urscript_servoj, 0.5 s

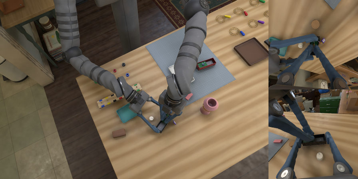R joints 27 23 -36 90 -157 39 -10, 692 -71 39, 76 50 -41, 55 -83 0, 93. L joints 71 -2 -69 45 -143 90 137, 691 -56 53, 16 -20 -97, 86 52 4, 4. Camera 857 -193 858, -40 6 -91, 36 93 -9
servoj([0.4649, 0.3989, -0.6366, 1.5710, -2.7327, 0.6730, -0.1736]) # right
rq_move(63) # right
servoj([1.2364, -0.0302, -1.2031, 0.7844, -2.4964, 1.5783, 2.3843]) # left
rq_move(246) # left

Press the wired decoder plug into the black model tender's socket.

servoj([0.4660, 0.4000, -0.6412, 1.5645, -2.7229, 0.6731, -0.1769]) # right
rq_move(81) # right
servoj([1.2212, -0.0308, -1.2024, 0.7773, -2.4969, 1.5608, 2.3840]) # left
rq_move(255) # left
